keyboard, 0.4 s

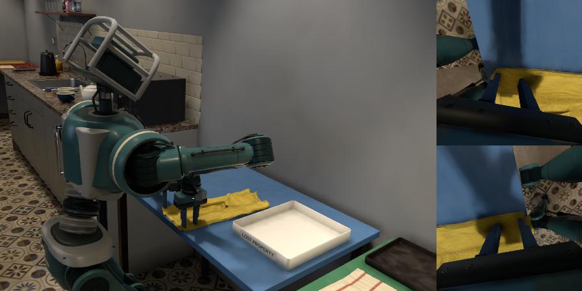R -68 690 1220, -1 100 1, -83 0 -56, 35. L -148 684 1339, -1 100 1, 96 1 28, 35. Base. Camera 1507, 2 31 95, 100 -5 0

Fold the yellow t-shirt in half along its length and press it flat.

L> d3 f2 s5
